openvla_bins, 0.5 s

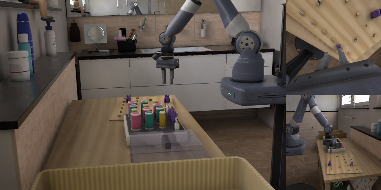R 129 -69 1787, 3 97 22, -83 -10 55, 32. Base. Camera 1256, -3 -97 -23

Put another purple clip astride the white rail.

130 159 155 128 144 131 74 128 128 128
